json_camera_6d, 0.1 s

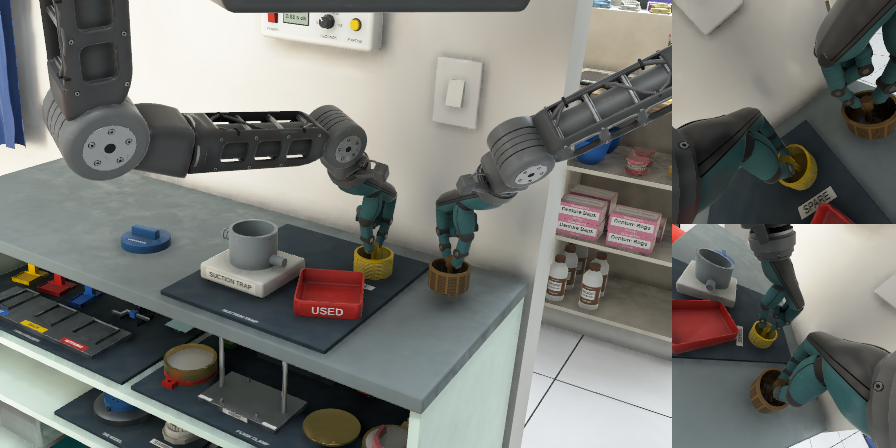R 178 48 1178, -4 92 39, -43 -37 83, 2, tips 16 35 124, 16 58 125, 6 45 63, -10 43 56. L 62 29 1255, -4 93 37, -57 28 -77, 2, tips 15 -34 125, 16 -60 126, 6 -44 74, -10 -40 66. Base. Camera 1422, 4 -92 -38
{"right": {"position": [0.178, 0.048, 1.178], "rotation": [-0.904, 0.131, -0.407, -0.426, -0.366, 0.828], "gripper": 0.002, "thumb": [0.016, 0.035, 0.124], "index": [0.016, 0.058, 0.125], "middle": [0.006, 0.045, 0.063], "ring": [-0.010, 0.043, 0.056]}, "left": {"position": [0.062, 0.029, 1.255], "rotation": [0.818, 0.247, -0.520, -0.574, 0.284, -0.768], "gripper": 0.002, "thumb": [0.015, -0.034, 0.125], "index": [0.016, -0.060, 0.126], "middle": [0.006, -0.044, 0.074], "ring": [-0.010, -0.040, 0.066]}, "base": [0.000, 0.000, 0.000]}

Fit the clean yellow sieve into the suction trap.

{"right": {"position": [0.178, 0.048, 1.178], "rotation": [-0.904, 0.131, -0.407, -0.426, -0.366, 0.828], "gripper": 0.000, "thumb": [0.017, 0.047, 0.121], "index": [0.018, 0.047, 0.122], "middle": [0.006, 0.045, 0.063], "ring": [-0.010, 0.042, 0.057]}, "left": {"position": [0.062, 0.029, 1.255], "rotation": [0.818, 0.247, -0.520, -0.574, 0.284, -0.768], "gripper": 0.000, "thumb": [0.016, -0.046, 0.121], "index": [0.018, -0.048, 0.122], "middle": [0.006, -0.044, 0.071], "ring": [-0.010, -0.040, 0.063]}, "base": [0.000, 0.000, 0.000]}
